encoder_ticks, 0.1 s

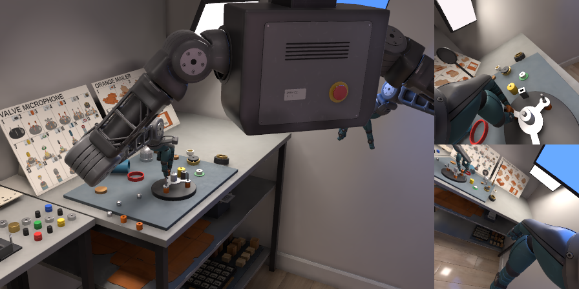R joints -50 46 37 127 74 -56 -30, 330 -418 168, 0 0 -100, 86 50 1, 96, tips 15 -12 123, 21 106 124, 4 106 125, -13 107 122. L joints 2 44 -28 110 37 -49 5, 461 212 65, 1 -3 -100, -86 50 -3, 5, tips 15 -32 124, 16 -60 126, 7 -45 63, -10 -44 55. Torso joints 503. Base. Camera -975 498 738, 89 -28 -37, -29 -96 3
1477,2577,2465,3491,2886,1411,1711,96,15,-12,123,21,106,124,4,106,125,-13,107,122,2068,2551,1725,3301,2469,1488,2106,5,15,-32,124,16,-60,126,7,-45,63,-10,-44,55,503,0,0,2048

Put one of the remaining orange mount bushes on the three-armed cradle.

1476,2577,2465,3491,2886,1411,1711,96,15,-12,123,21,106,124,4,106,125,-13,107,122,2068,2551,1725,3300,2469,1489,2106,10,15,-28,124,16,-64,126,7,-45,63,-10,-44,55,503,0,0,2048
